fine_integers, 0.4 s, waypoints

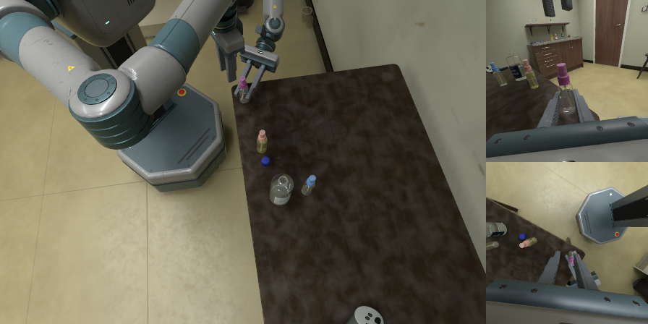R 436 54 221, -1 -1 -100, -91 41 0, 35. L 432 115 37, 19 -95 -26, -98 -20 0, 31. Camera 834 -349 903, -27 28 -92, 79 61 -4
43605,5369,22051,17078,-26248,75,3492,43194,11499,3720,15643,-12747,12031,3141

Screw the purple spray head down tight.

42950,11794,16112,20800,-23546,-21,3492,43156,11536,3672,15603,-12743,12068,2402
